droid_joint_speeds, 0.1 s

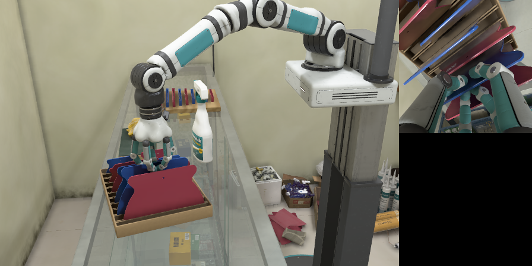R joints -34 63 51 3 65 -73, 655 412 157, -1 4 -100, -27 96 4, 1, tips 0 -8 145, 23 -9 146, 6 6 143, -6 7 143, -24 -9 146. Torso joints 966. Base. Camera 588 1426 696, -5 -92 -40, -100 7 -2

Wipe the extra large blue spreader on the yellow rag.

[-0.05, -0.09, -0.17, -0.16, 0.34, 0.11, 1.00, 0.000, 0.000, 0.000, 0.000, 0.000, 0.000, 0.000, 0.000, 0.000, 0.000, 0.000, 0.000, 0.000, 0.000, 0.000, 0.000, 0.000, 0.000, 0.00]
